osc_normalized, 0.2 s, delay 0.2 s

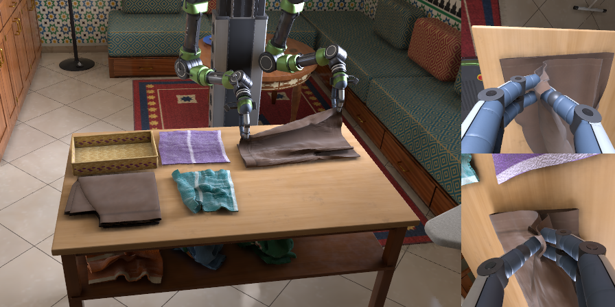R 485 -79 66, 50 0 -86, -86 7 -50, 0, tips 0 -5 147, 12 11 147, -12 11 147. L 372 350 115, 29 0 -96, 96 -8 28, 0, tips 0 7 147, 12 -6 148, -12 -7 147. Base. Camera 2179 -516 1036, -83 19 -52, 19 98 5

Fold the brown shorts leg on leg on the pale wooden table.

[0.007, -0.020, -0.002, 0.000, 0.002, -0.013, 1.00, 0.000, 0.000, 0.000, 0.000, 0.000, 0.000, 0.000, 0.000, 0.000, 0.019, -0.016, -0.004, 0.000, 0.000, 0.000, 1.00, 0.000, 0.000, 0.000, 0.000, 0.000, 0.000, 0.000, 0.000, 0.000, -0.003, 0.003, 0.003]
